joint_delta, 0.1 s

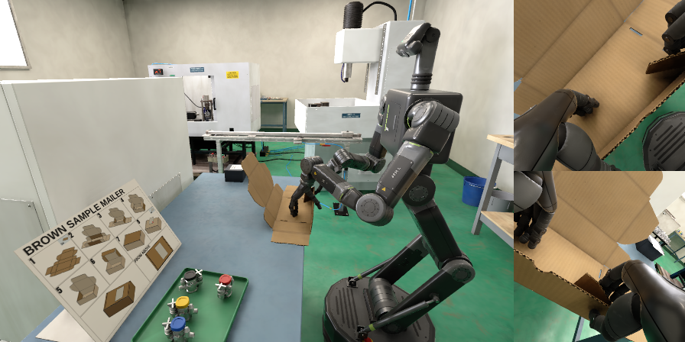R joints 3 20 -44 123 -19 -82 51, 353 -92 853, 14 -1 -99, 99 -7 14, 22, tips 14 33 121, 20 67 124, 4 73 124, -12 74 122, -28 76 109. L joints 27 18 -45 101 28 -95 36, 374 67 840, -42 3 -91, -88 22 41, 96, tips 16 7 124, 21 -106 124, 4 -103 124, -13 -106 122, -28 -104 102. Torso joints 378. Base. Camera 385 1133 1409, 18 -92 -34, -98 -19 -2

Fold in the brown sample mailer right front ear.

R505501492499512512487479t502509498i500495499m500498500r500498500l500498500 L499496500472515504489500t500504500i500500500m502471493r501499500l500500500 B500500500
